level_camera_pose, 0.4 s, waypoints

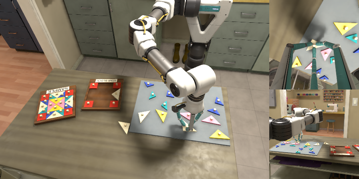R 184 729 438, 0 100 0, 13 0 99, 14, tips 0 -14 199, 12 7 199, -12 7 199. Base. Camera 758, -5 73 68, 100 7 0
R546682359500600500513500599014t500500500i500500500m500500500 B500500500

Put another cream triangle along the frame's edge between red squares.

R546683359500600500513500599000t500508497i490495496m510494496
